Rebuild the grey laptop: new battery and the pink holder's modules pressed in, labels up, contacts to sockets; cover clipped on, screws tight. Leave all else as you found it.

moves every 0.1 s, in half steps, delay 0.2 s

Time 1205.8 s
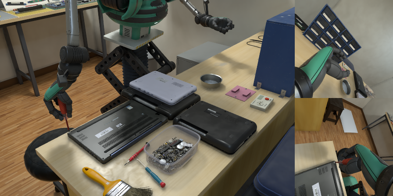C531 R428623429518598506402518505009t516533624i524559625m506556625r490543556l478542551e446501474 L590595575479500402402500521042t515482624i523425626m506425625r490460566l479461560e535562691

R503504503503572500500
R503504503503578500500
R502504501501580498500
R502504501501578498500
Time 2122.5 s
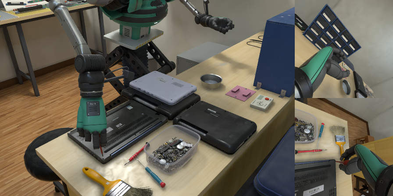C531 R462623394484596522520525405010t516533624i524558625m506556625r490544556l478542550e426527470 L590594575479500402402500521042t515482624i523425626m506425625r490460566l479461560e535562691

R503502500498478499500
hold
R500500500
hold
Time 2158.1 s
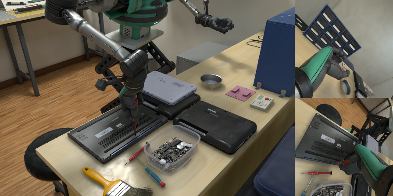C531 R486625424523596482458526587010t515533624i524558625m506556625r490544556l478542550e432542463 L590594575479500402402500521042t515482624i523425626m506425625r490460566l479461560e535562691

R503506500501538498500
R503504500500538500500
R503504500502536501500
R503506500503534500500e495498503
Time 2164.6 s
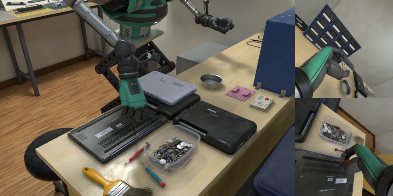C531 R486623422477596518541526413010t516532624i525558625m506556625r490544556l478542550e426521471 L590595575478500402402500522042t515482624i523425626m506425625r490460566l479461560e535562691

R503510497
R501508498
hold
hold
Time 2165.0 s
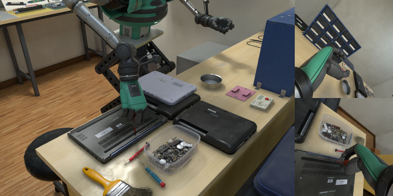C531 R486625421477596518541526413010t516532624i525558625m506556625r490544556l478542550e427523470 L590595575479500402402500521042t515482624i523425626m506425625r490460566l479461560e535562691

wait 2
R500498500
hold
R499496502
R499498502
hold
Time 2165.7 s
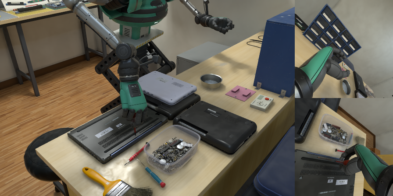C531 R486625421477596518541526413010t516532624i525558625m506556625r490544556l478542550e427523470 L590595575479500402402500521042t515482624i523425626m506425625r490460566l479461560e535562691

R500504500
hold
hold
R500502500500514500500
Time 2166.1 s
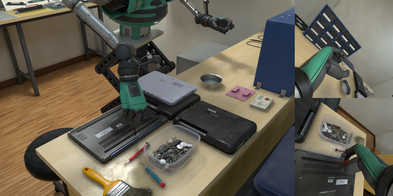C531 R486625421477596518541526413010t516532624i525558625m506556625r490544556l478542550e427523470 L590594575479500402402500521042t515482624i523425626m506425625r490460566l479461560e535562691

R497502500502530501500
R497502500502538501500
R497504500500538500500
R497504500500538500500
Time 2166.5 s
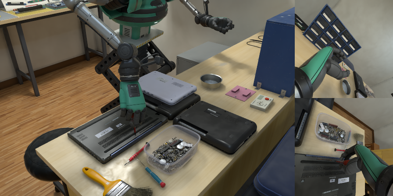C531 R486625421480596522528527408010t516532624i525558625m506556625r490544556l478542550e427524470 L590595575479500402402500521042t515482624i523425626m506425625r490460566l479461560e535562691

R496504502500538500500
R497504500502538501500e501520493
R497504500502538501500
R497504500500538500500
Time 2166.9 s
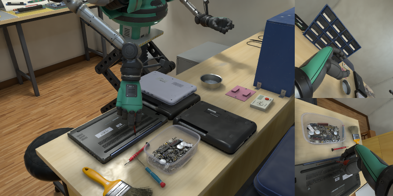C531 R485625421487596526502526404010t516532624i525558625m506556625r490544556l478542550e428526469 L590595575479500402402500521042t515482624i523425626m506425625r490460566l479461560e535562691

R496504502500538500500
R496504502502538501500
R497504500502538501500
R496504502502538501500
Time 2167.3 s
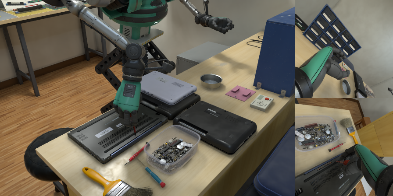C531 R485625422495596528476526407010t516532624i525558625m506556625r490544556l478542550e428529467 L590594575479500402402500521042t515482624i523425626m506425625r490460566l479461560e535562691

R496504502500536500500
R499504502500524500500
hold
hold
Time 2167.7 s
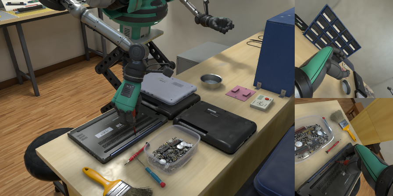C531 R485625422502596529453526416010t516532624i525558625m506556624r490544556l478542550e429532466 L590595575479500402402500521042t515482624i523425626m506425625r490460566l479461560e535562691

R499506502502516501500
R499506502502530501500
R499506502502536501500
R496506502500538500500
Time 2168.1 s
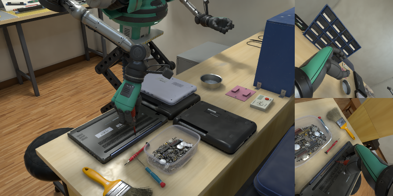C531 R485625422504596529445526421010t516532624i525558625m506556624r490544556l478542550e429533466 L590594575479500402402500521042t515482624i523425626m506425625r490460566l479461560e535562691

R497506503500538500500
R497506503502538501500
R499506502502538501500
R499506502500538500500
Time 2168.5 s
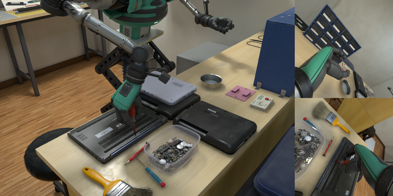C531 R485625423512596526426526438010t516532624i525558625m506556624r490544556l478542550e430536465 L590595575479500402402500521042t515482624i523425626m506425625r490460566l479461560e535562691

R497506503500538500500
R499506504502540501500
R500504503502540501500
R500504503502538501500
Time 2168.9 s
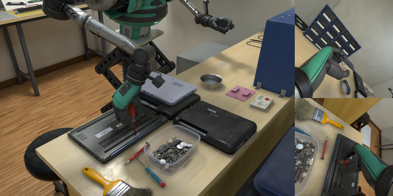C531 R485625423519596522412526461010t516532624i525558625m506556624r490544556l478542550e431539464 L590595575479500402402500521042t515482624i523425626m506425625r490460566l479461560e535562691

R500504503500538500500
R499504502500536500500
R499504502502522501500
hold
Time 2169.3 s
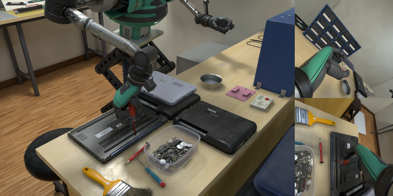C531 R485625423524596516404526487010t516532624i525558625m506556624r490544556l478542550e432542463 L590594575478500402402500522042t515482624i523425626m506425625r490460566l479461560e535562691

R500504500500502500500
hold
hold
R500506500502516501500
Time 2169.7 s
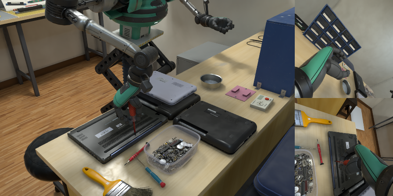C531 R485625423525596514404526493010t516532624i525558625m506556624r490544556l478542550e432543463 L590595575479500402402500521042t515482624i523425626m506425625r490460566l479461560e535562691

R502506501502530501500
R500506503500538500500
R500506503500538500500
R500506503501538498500
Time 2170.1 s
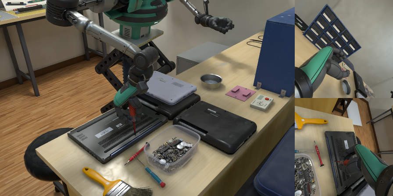C531 R485625424526596511404526507010t516532624i525558625m506556624r490544556l478542550e432544462 L590595575479500402402500521042t515482624i523425626m506425625r490460566l479461560e535562691

R502506501503538500500
R502506501502538501500
R502506501502538501500
R502506501500538500500
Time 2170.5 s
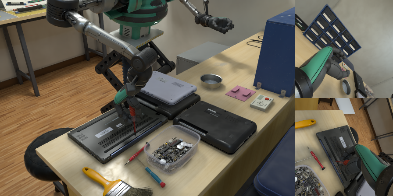C531 R485625424529596503409526533010t516532624i525558625m506556624r490544556l478542550e433544462 L590594575479500402402500521042t515482624i523425626m506425625r490460566l479461560e535562691

R502506501500538500500
R502506501500538500500
R502506501501540498500
R500506500501540498500
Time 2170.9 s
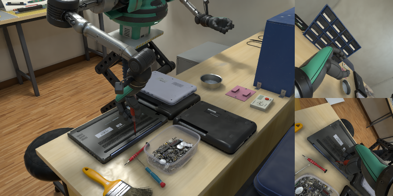C531 R486625424528596495421526556010t516532624i525558625m506556624r490544556l478542550e433545462 L590594575479500402402500521042t515482624i523425626m506425625r490460566l479461560e535562691

R500506500502536501500
R501506498502522501500
hold
hold
